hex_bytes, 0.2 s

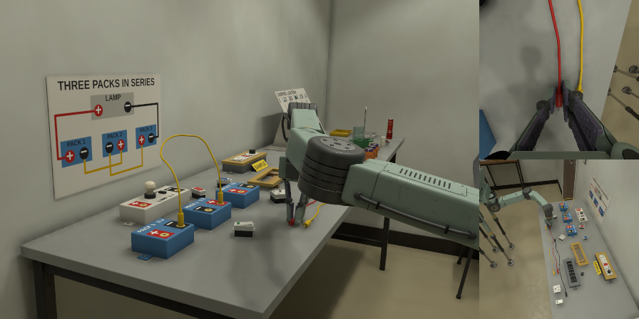R 145 368 1057, -3 100 -7, 90 0 -44, 11. Base. Camera 388, 0 21 98, 100 -2 0

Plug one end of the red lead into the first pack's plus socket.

7A181B6BD7FB86F75CFFF800800800
